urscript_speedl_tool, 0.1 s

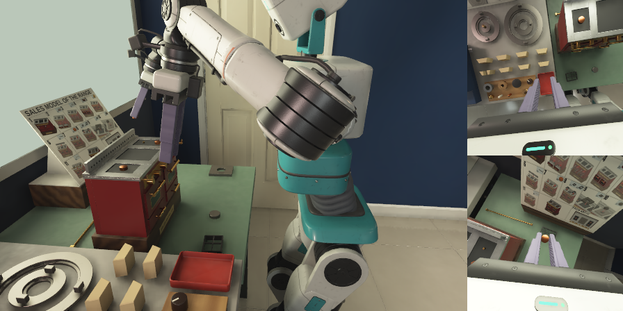R -365 284 1105, -46 89 -6, -14 0 99, 20. L -131 228 569, -20 98 2, 12 0 99, 28. Base. Camera 592, 0 38 92, 100 1 0

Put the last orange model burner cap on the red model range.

speedl(in_tool([-0.008, -0.247, -0.090, 0.11, 0.01, -0.24]), a=5) # right
rq_move(255) # right
speedl(in_tool([0.000, 0.000, 0.000, 0.00, 0.00, 0.00]), a=5) # left
rq_move(200) # left
set_base([0.000, 0.000, 0.00])
